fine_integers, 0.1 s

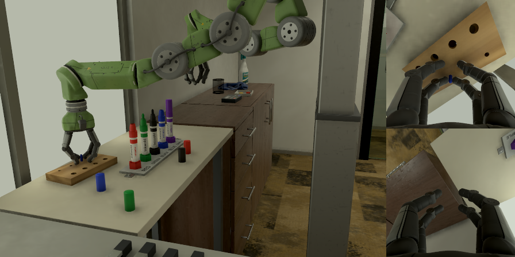R 442 -351 205, 0 0 -100, 50 87 0, 31, tips 19 -24 147, 18 24 146, -18 23 147, -18 -23 146. L 612 259 39, 0 0 -100, 71 71 0, 22, tips 19 19 147, 18 -19 147, -18 -11 144, -18 11 144. Base. Camera -64 1125 398, 33 -91 -25, -94 -33 -2
44194,-35118,20458,8089,30344,-73,3137,1857,-2380,14685,1842,2356,14647,-1842,2346,14653,-1842,-2316,14647,61250,25899,3920,-11989,-29015,25,2228,1868,1939,14700,1842,-1889,14657,-1842,-1114,14429,-1842,1115,14399,0,0,0

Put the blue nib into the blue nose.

44210,-35115,20447,8090,30345,-81,3128,1856,-2321,14609,1842,2388,14655,-1842,2318,14664,-1842,-2349,14655,61259,25900,3909,-11989,-29016,27,2253,1867,1929,14699,1842,-1884,14662,-1842,-534,14237,-1842,673,14247,-7,-11,-2
